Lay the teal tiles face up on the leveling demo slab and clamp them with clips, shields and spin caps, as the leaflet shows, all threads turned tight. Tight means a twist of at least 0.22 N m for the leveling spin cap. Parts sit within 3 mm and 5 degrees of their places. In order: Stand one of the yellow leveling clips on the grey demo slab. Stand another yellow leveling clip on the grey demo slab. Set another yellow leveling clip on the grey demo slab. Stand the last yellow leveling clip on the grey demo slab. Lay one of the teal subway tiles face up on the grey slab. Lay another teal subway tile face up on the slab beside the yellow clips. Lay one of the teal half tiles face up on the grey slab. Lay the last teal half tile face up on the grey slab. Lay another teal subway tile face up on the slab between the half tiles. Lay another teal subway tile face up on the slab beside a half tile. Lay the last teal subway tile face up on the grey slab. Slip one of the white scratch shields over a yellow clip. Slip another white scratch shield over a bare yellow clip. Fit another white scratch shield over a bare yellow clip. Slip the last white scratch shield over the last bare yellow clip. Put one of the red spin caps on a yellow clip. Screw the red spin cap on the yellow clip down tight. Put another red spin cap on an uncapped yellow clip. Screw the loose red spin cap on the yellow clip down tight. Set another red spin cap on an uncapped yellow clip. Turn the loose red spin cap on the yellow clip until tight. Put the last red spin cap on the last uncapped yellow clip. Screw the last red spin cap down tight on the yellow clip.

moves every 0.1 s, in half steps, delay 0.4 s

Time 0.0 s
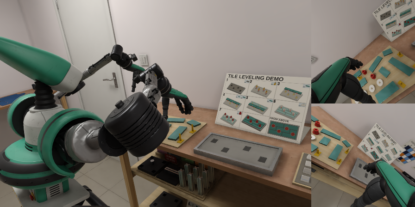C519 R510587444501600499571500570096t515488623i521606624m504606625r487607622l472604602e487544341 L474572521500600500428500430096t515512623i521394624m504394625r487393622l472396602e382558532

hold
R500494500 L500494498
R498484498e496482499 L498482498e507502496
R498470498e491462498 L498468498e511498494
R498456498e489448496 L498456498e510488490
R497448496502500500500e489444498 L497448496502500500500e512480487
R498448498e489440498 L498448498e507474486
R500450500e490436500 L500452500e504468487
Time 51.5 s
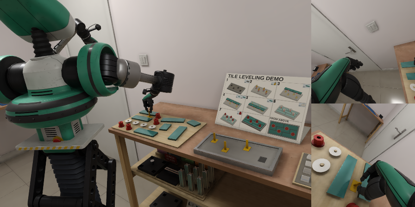C519 R475632582500600500430500571005t515532624i516561626m506543574r490541566l478539559e502561486 L408533585500600500481500402096t515512623i521394624m504394625r487393622l472396602e338534535

Rt500504500
Rt500504500i500496500
Rt500504500i500497500
Rt499504500i500497500
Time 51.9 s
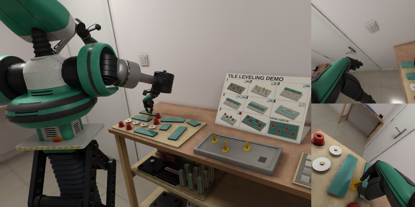C519 R476632582500600501430500571005t515532624i516561626m506543574r490541566l478539559e502562486 L408533585500600500481500402096t515512623i521394624m504394625r487393622l472396602e338534535

Rt499504500i500497500
Rt500501499i500498499
Rt501505498i501494498m500500499r500500499l501500499
Rt502509496i502490496m500500497r500500497l501500497
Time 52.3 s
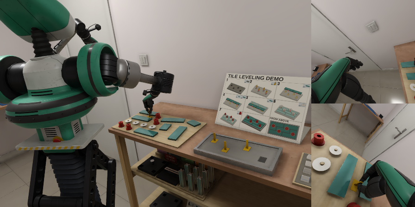C519 R476632582500600501430500571000t516537624i516554625m506543574r490541566l478539559e502562486 L407533585500600500481500402096t515512623i521394624m504394625r487393622l472396602e338534535

R500498500t501511496i502490496
R498488500i502490496m500500497r500500497
R500476500m500500497r500500497l501500498
R500472500m500500497l501500498
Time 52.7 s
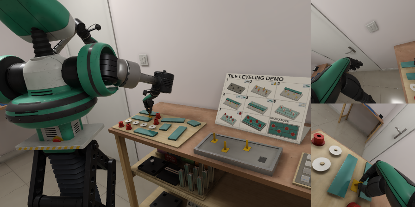C519 R476632582500600501430500571000t515538624i516553625m506543574r490541566l478539559e502562486 L407533585500600500481500402096t515512623i521394624m504394625r487393622l472396602e338534535

R502474500m500500497r500500497l500500498
R500484500m500500497r500500497l500500498
hold
Rm500500497r500501497l500501498
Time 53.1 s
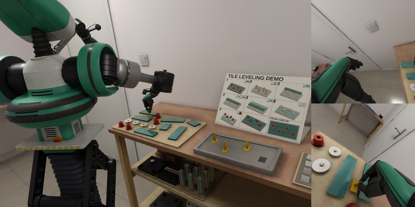C519 R475630582500600501430500571000t515539624i517552625m506544570r490540562l479539556e502561486 L408533585500600500481500402096t515512623i521394624m504394625r487393622l472396602e338534535

hold
R500494498
R500470498t502510497m500501498r500501499l500501499
R503444495
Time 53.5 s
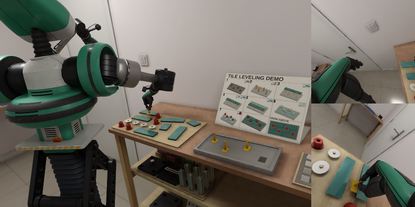C519 R476627582500600501430500571000t515539624i517552625m506544566r490540559l479540553e504559486 L408533585500600500481500402096t515512623i521394624m504394625r487393622l472396602e338534535

R520434476500506500500
R537442452500512500500r499501499l500501499
R557464427500516500500
R568484413500520500500
R573498406498522502500
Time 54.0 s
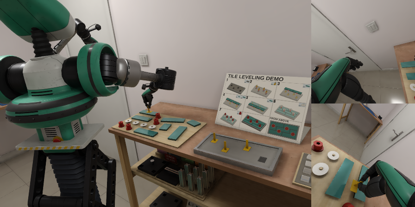C519 R476621582500600501430500572000t516539624i517552625m506544564r490542557l478541552e505557485 L408533585500600500481500402096t515512623i521394624m504394625r487393622l472396602e338534535

R573500406498522502500
R571500408498522500500
R571498408498522500500
R569498407498524502500
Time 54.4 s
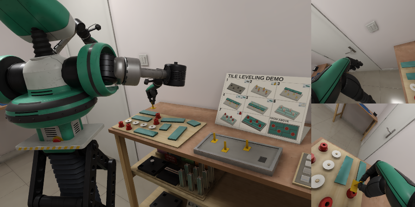C519 R486613569501600501438499579000t516539624i517552625m506545563r490543556l478542551e517551470 L408533585501600500481500402096t515512623i521394624m504394625r487393622l472396602e338534535

R569498405500526502500
R566500403500530500500
R566500403498532500500
R564500404498534502500
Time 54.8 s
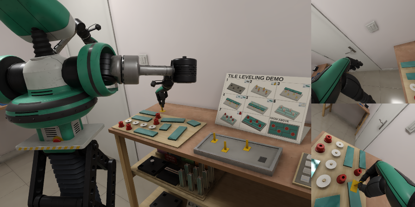C519 R500613550500600501452499588000t516539624i517552625m506545563r490543556l478542551e524543449 L408533585501600500481500402096t515512623i521394624m504394625r487393622l472396602e338534535

R562500402500536502500e478440423
R562500400500538502500
R560500402500538500500
R562500400498538500500
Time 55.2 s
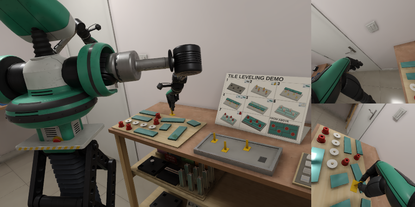C519 R514613530500600502471498596000t516539624i517552625m506545563r490543556l478542551e524531430 L408533585501600500481500402096t515512623i521394624m504394625r487393622l472396602e338534535

R560500400498538502500
R560500402500538502500
R562500404500538502500e466460462
R566502403500536500500e468472464
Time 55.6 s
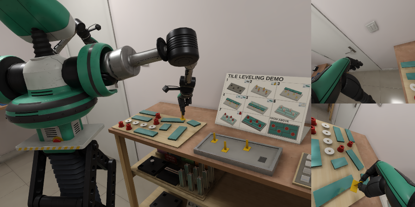C519 R526613509500600503497497600000t516539624i517552625m506545563r490543556l478542551e519518416 L407533585500600500481500402096t515512623i521394624m504394625r487393622l472396602e338534535

R571500404500534500500e469490457
R573500406500532500500
R573500408498528502500
R576502409498526502500
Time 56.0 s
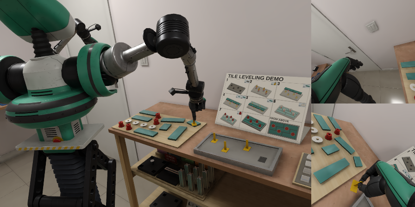C519 R538613489499600503524497597000t516539624i517552625m506545563r490543556l478542551e512509406 L407533585501600500481500402096t515512623i521394624m504394625r487393622l472396602e338534535

R578500411500524502500
R578500413500522502500t503510496
R579500415500522502500e484544473
R581502414498522502500
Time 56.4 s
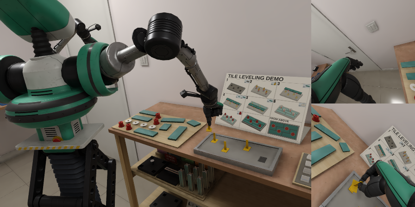C519 R553613469499600504545497589000t516539624i517552625m506545563r490543556l478542551e505510396 L407533585501600500481500402096t515512623i521394624m504394625r487393622l472396602e338534535

R580502413498522502500
R580500413500520500500
R577502417500520500500
R564510432500518502500
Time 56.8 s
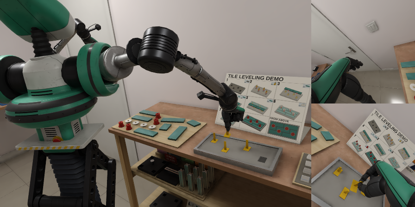C519 R568613452498600505559498580000t516539624i517552625m506545563r490543556l478542551e501518389 L407533585501600500481500402096t515512623i521394624m504394625r487393622l472396602e338534535

R547520450500514500500
R527538472e512540510
R510552490498502500500e510544510
R502554500
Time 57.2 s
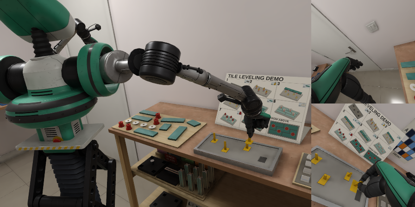C519 R584614434497600505571499571000t517539624i517552625m506545563r490543556l478542551e501526388 L408533585501600500481500402096t515512623i521394624m504394625r487393622l472396602e338534535

R500548500
R500528500
hold
R498500500
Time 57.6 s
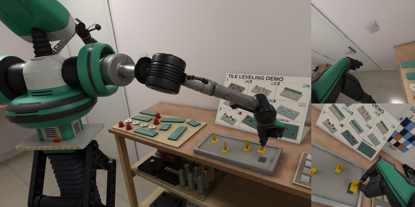C519 R590621427496600506575499566000t517539624i517552625m506545563r490543556l478542551e504534390 L408533585501600500481500402096t515512623i521394624m504394625r487393622l472396602e338534535

hold
R500500498
R502504498502494498500
R502506498502488498500
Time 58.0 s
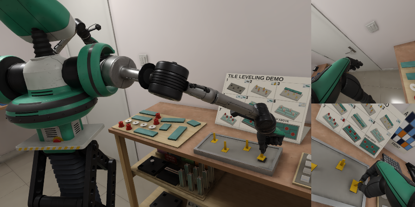C519 R590628427496600505575500567000t517539624i517552625m506545563r490543556l478542551e505538392 L408533585500600500481500402096t515512623i521394624m504394625r487393622l472396602e338534535

R502506500
R502504500
hold
R502500502
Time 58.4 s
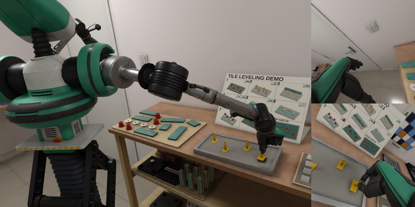C519 R590628427496600505574499568000t517539624i517552625m506545563r490543556l478542551e505539392 L407533585500600500481500402096t515512623i521394624m504394625r487393622l472396602e338534535

R506500501
R506500501502500498500
R500502500501500494500
R494502499500500488500
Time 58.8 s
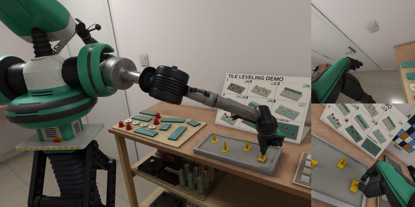C519 R591629426497600505571499570000t517539624i517552625m506545563r490543556l478542551e505541392 L408533585500600500481500402096t515512623i521394624m504394625r487393622l472396602e338534535

R489502498499500484500
R489502498501500484500
R494502499
hold
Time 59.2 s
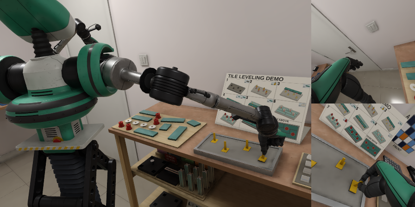C519 R592629427498600506571497570000t517539624i517552625m506545563r490543556l478542551e505542392 L408533585500600500481500402096t515512623i521394624m504394625r487393622l472396602e338534535

hold
hold
Rt501507498i501492497
Rt500502499i500497499
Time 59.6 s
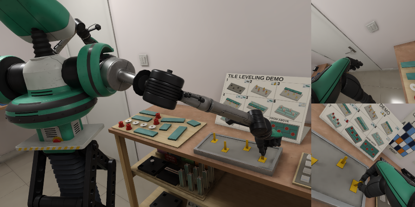C519 R590630426508600506570490570000t517539624i517552625m506545563r490543556l478542551e501543389 L407533585500600500481500402096t515512623i521394624m504394625r487393622l472396602e338534535

Rt500499500i500501500
Rt500499500i500502500
Rt500499500i500502500
Rt501498500i500502500
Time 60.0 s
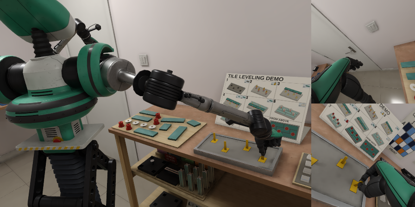C519 R590630427508600506570490570000t517539624i517552625m506545563r490543556l478542551e501543389 L408533585500600500481500402096t515512623i521394624m504394625r487393622l472396602e338534535

Rt501496500i500504500
Rt500497500i499504500m500500501r500500501l500500501
Rt499498500i499505500m500500502r500500503l501498503
Rm500499507r500499503l501498506
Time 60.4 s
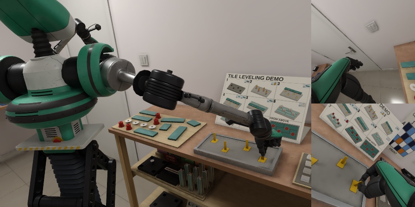C519 R590630427508600506570490570000t516537624i517554625m506545563r490543556l478542551e501543389 L408533585500600500481500402096t515512623i521394624m504394625r487393622l472396602e338534535

R498496500t499499500m500499504r500498507l500499503
R498486500m500497505l501498503
R498474500i499501500m500499504r500500504l501498503
R500468500r500500502
